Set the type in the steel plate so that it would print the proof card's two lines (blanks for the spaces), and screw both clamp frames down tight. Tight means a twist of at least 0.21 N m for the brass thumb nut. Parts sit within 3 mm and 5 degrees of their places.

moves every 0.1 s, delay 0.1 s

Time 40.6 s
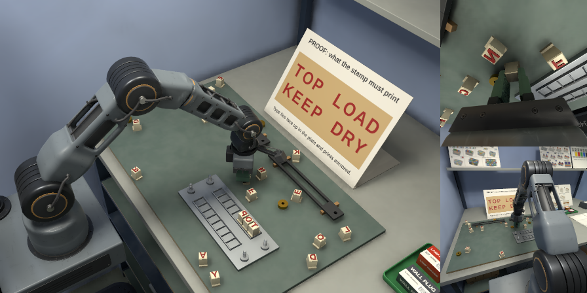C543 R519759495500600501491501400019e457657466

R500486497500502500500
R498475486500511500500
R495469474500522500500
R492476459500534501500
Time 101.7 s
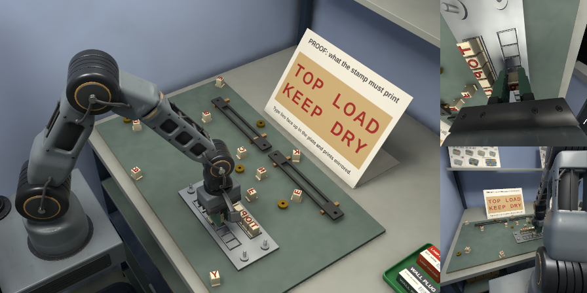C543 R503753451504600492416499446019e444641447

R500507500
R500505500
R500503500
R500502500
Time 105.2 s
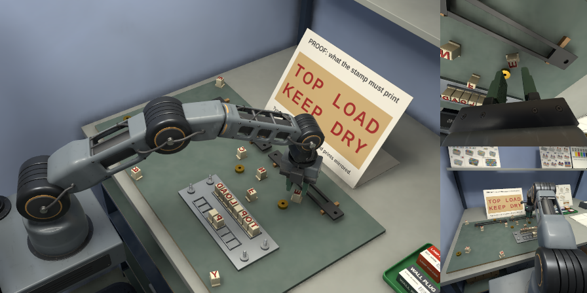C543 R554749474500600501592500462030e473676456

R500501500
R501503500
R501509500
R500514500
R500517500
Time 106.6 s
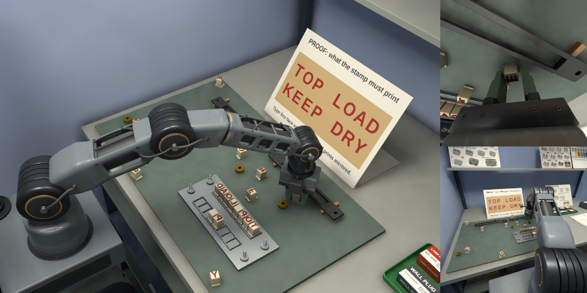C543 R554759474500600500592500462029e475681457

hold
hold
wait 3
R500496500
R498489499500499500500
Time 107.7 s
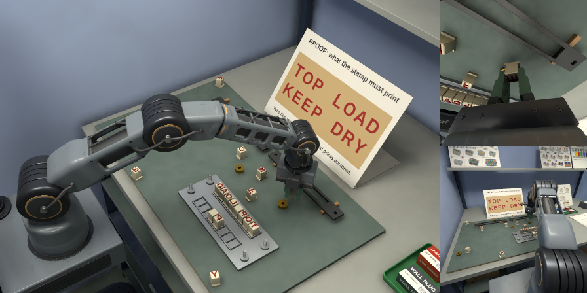C543 R548749471500600500596500473019e468665454

R450492470500472500500
R447498468500470500500
R447500468499469500500
R449501469499470501500
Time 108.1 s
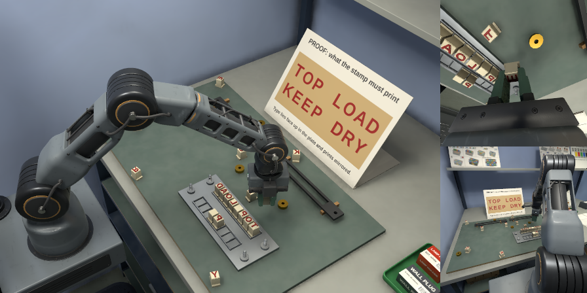C543 R526746458501600501599499516019e453647447

R455501474500474501500
R463501479500479500500
R477500486499486500500
R489500493499493501500
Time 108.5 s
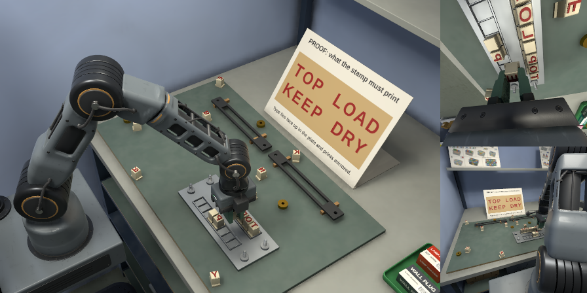C543 R508746447501600500586499550019e442640443

hold
R499500499
hold
hold
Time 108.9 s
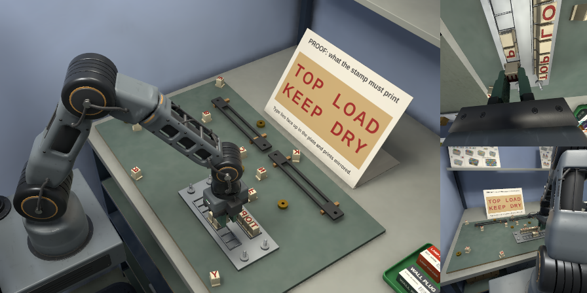C543 R506746446500600500584501554019e442640443

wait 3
R501502500
R501505500
R501511500
R500516500
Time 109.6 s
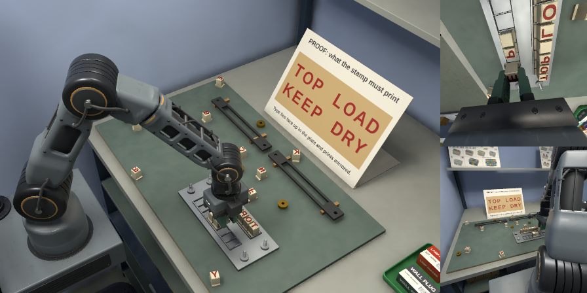C543 R506747446499600500584501554019e443641443

R500517500
R500514500
R500510500
R500507500
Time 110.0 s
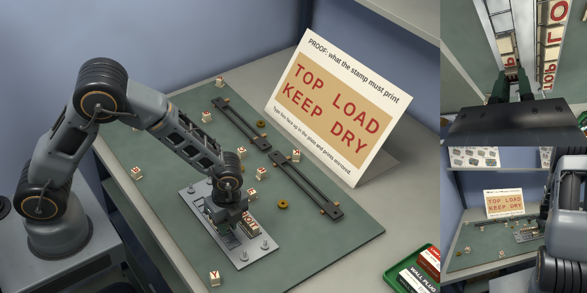C543 R506754446499600500584501554019e447643443

R500505500
R500505501
hold
hold
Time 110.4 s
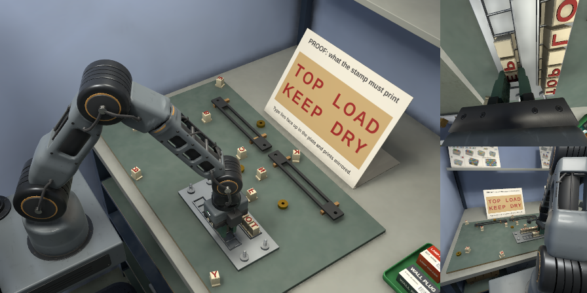C543 R506756446499600500584501554019e448644443

R500502501500500500511
hold
hold
hold
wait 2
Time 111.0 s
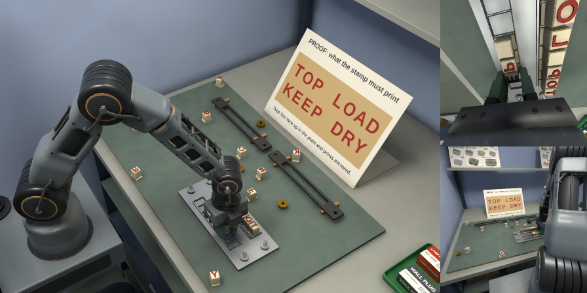C543 R506757447499600500584501554030e448644443

R500497499
R501493499
R500487502
R500481507500501499500
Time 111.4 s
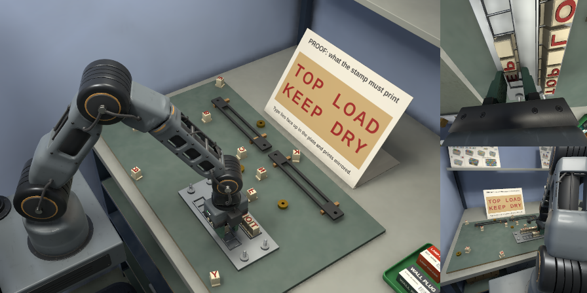C543 R506755446499600500584501554030e446643443

R500483519502503498500
R499491535505507498500
R499497551506510498500
R499499562508512497500
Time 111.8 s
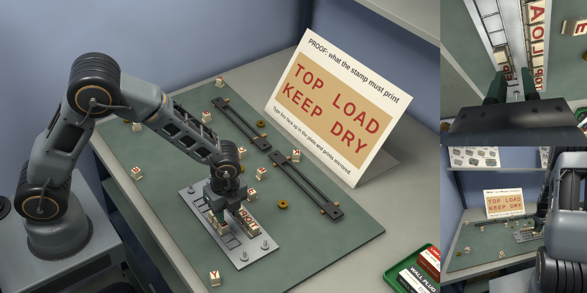C543 R506749458503600504588496547030e443641447

R499500568509512497500
R499500569510513497500
R500499569510513497500
R500499569510513498500
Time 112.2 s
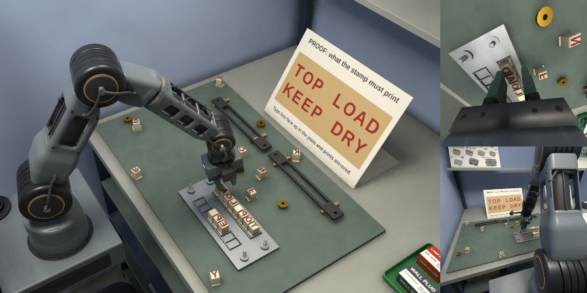C543 R506749488509598516595486528030e442642457

R500499570511513498500
R499499569511513498500
R499499569511512499500
R500499569512512499500
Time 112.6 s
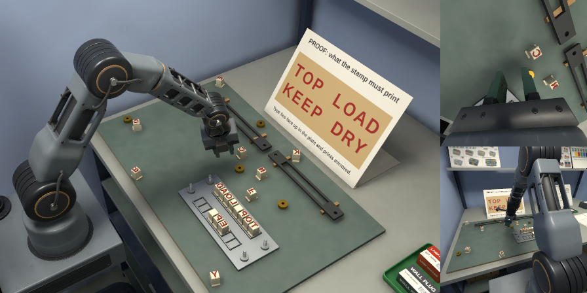C543 R506748519517595528598481506030e443647469

R500499569512512500500
R499499569512512500500
R499499569512512500500
R499498568512512501500
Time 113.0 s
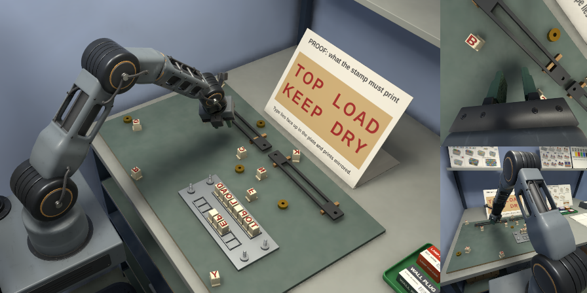C543 R505748549523589540597481485030e444656482

R499498568512511501500
R499498568513511501500
R498499568513511502500
R498499568513510502500
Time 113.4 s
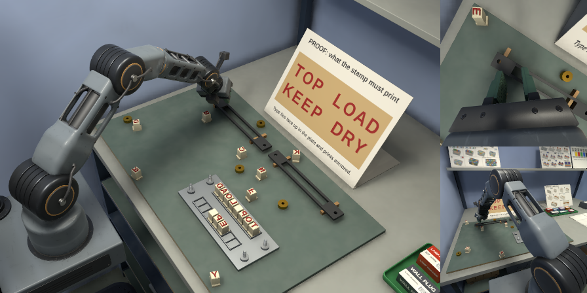C543 R505748579529581551593488466030e444669495

R499500563512509502500
R499501555511508502500
R499501541509506501500
R500501524506503501500
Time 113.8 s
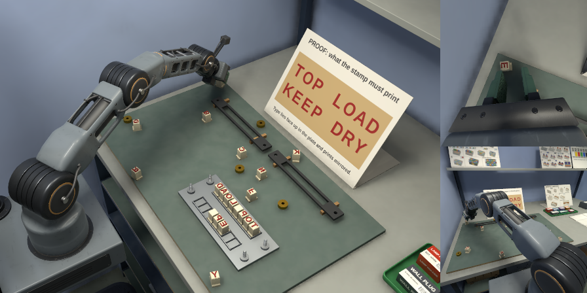C543 R503748605534573559588498452030e443691506

R501500510
hold
hold
R501500500
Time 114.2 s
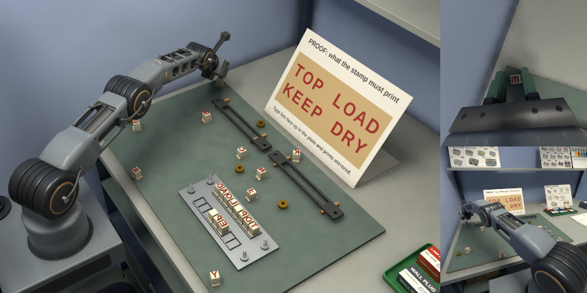C543 R503748609535571562587500451030e443696507

hold
R500500500500501500500
hold
hold
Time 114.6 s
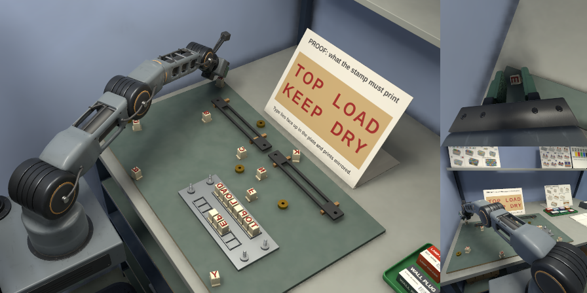C543 R504748609535571561587500450030e443696507

hold
R500501499
R499504499
R499508499
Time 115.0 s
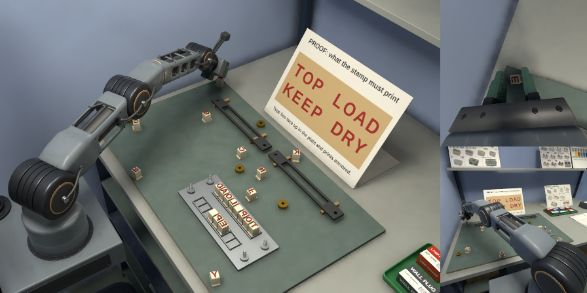C543 R503749609535571561587500450030e443696507

R499513499
R499517499
R500518500
R500513500
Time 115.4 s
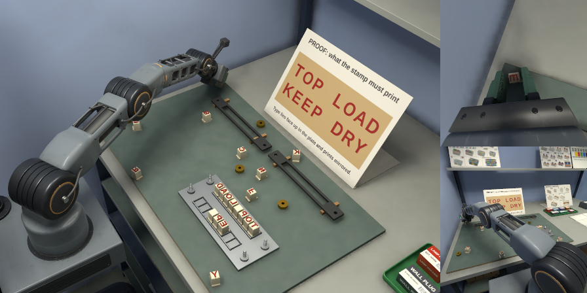C543 R503756609535571561587500450030e443699507

R500508500
hold
R500501500
R500500500500500500470
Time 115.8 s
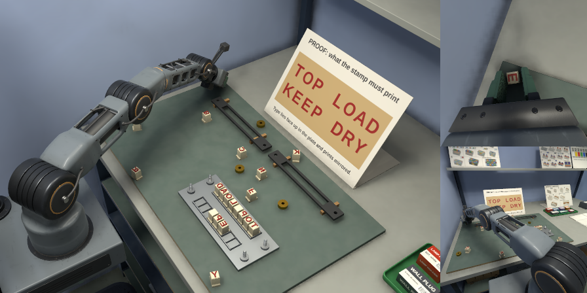C543 R503758609535571561587500450030e443700507

hold
hold
hold
hold
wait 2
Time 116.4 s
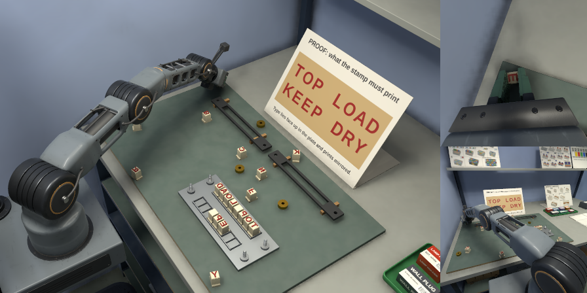C543 R503758609535571561587500450019e443701508

hold
R500495500
R499488498
R496476492499498501500
R492469483498496503500
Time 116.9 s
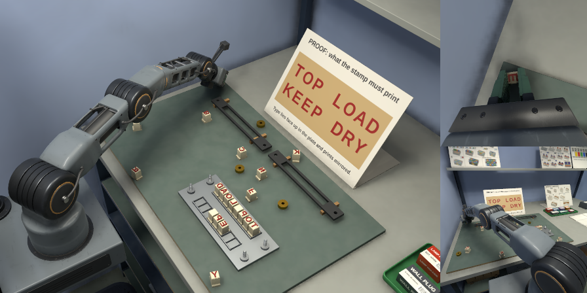C543 R503754608535571561587500451019e443693506

R487475472497493505500
R483488464496491507500
R483496461497491507500
R485500461499492507500
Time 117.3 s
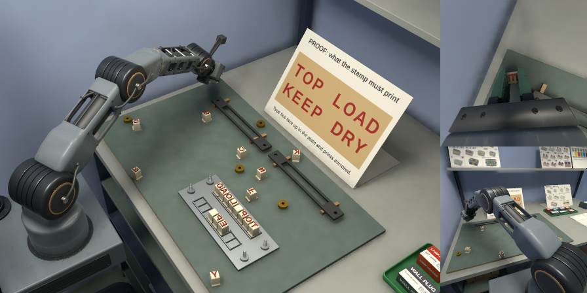C543 R497745595522576562592506460019e442672498

R489501462501493505500
R493501464502495504500
R497501464503497502500
R500500465504498500500
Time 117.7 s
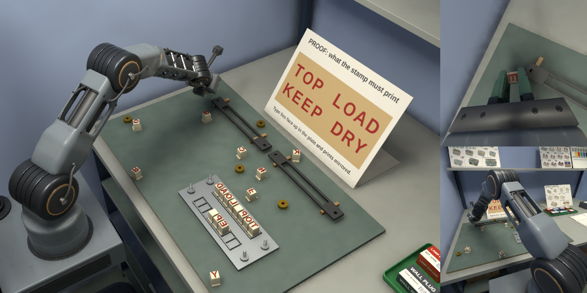C543 R492745579511575565594513469019e442660489

R504500465504500498500
R508500464504502497500
R512500463504503496500
R515501462503505494500
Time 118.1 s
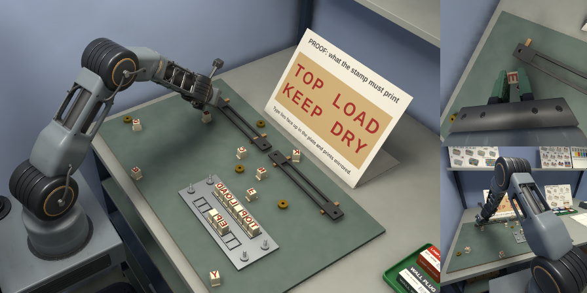C543 R494745563514570570594512469019e442653480

R518507460501507494500
R518514458499507494500
R516522458497507495500
R513526463495507497500
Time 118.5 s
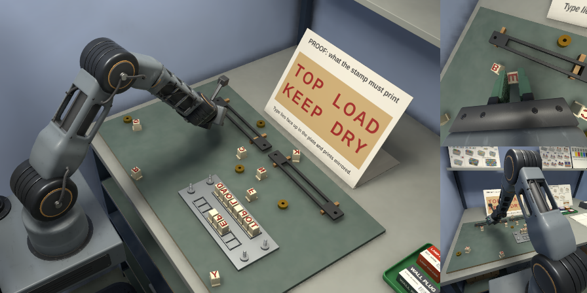C543 R502749545527568568591504460019e445651474

R508521475496505499500
R504513486497503499500
R501507495
R500505499
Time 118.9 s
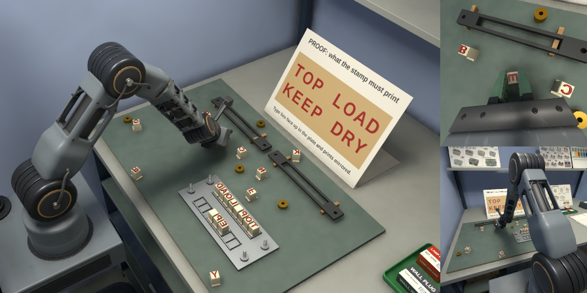C543 R505757535533571563588500453019e448653474

R500504501
R500504500
hold
hold
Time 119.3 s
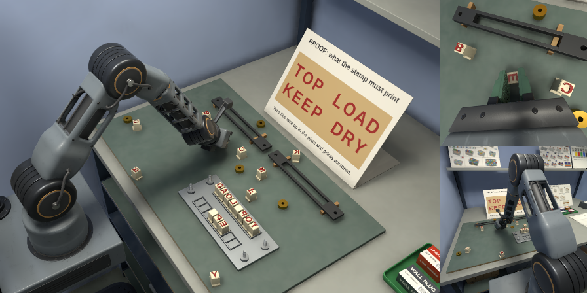C543 R505757535533570563588500453019e448653474

R500504500499500501511
hold
hold
R500504500500500500500
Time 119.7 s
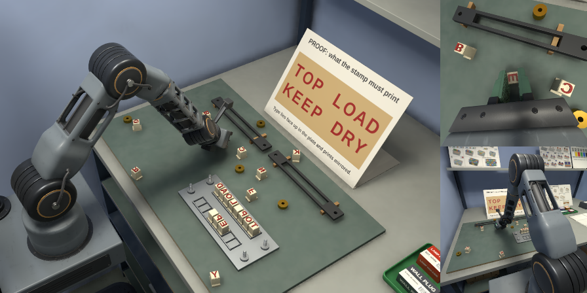C543 R505758535533571562588500453023e448653474

R500503501
hold
R500496501
R501491501501500499500
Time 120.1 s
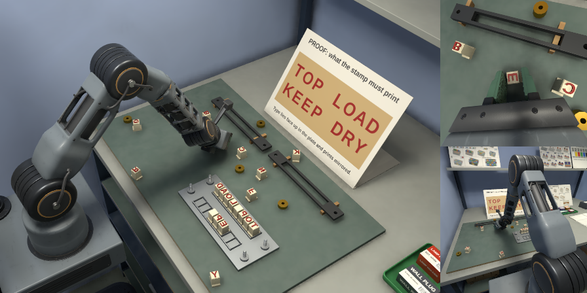C543 R505758535533570563588500453030e448653474

R503483503502500497500
R504474506503499496500
R501474511505497498500
R496483516506495502500
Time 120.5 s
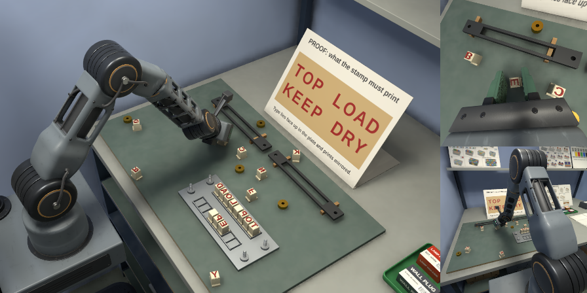C543 R506748538535566567589499455030e445650472

R490493521505492506500
R485498524504489509500
R482500523502488511500
R480500520499488512500
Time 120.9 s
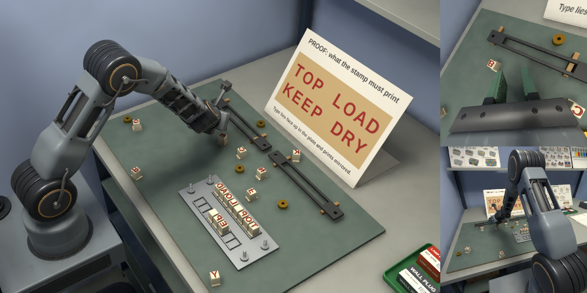C543 R500747548516565574594512469030e446652474

R480501515497488512500
R482501510494489512500
R485501504490491511500
R488501500487492510500
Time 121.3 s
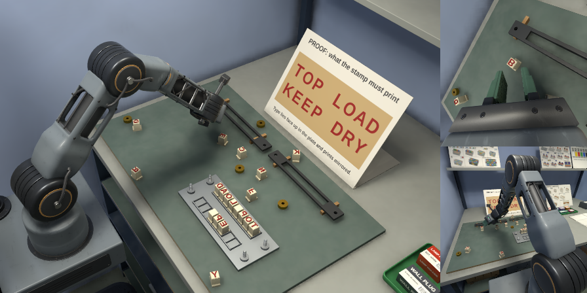C543 R492747553492573568595527482030e447654477

R493502496485494508500
R498503492482497506500
R503502488480499503500
R510502485479502500500
